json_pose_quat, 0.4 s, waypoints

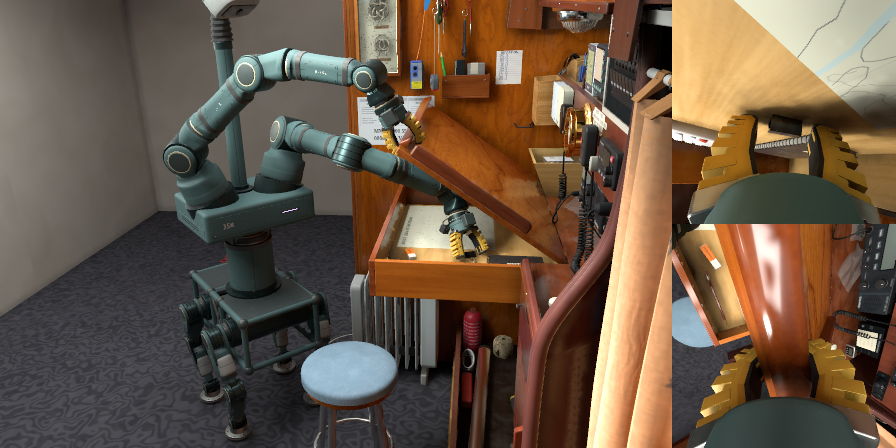R 653 208 1075, 34 34 -88, 62 62 48, 37. L 640 445 710, 59 -12 -80, 20 98 0, 53. Camera 1786 -707 1410, -80 48 -35, 53 84 -5
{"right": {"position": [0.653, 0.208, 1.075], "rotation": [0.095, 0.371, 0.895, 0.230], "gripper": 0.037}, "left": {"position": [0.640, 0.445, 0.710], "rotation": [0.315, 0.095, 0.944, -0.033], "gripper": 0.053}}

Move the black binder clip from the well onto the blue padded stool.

{"right": {"position": [0.656, 0.210, 1.079], "rotation": [0.096, 0.371, 0.894, 0.234], "gripper": 0.000}, "left": {"position": [0.639, 0.445, 0.709], "gripper": 0.017}}
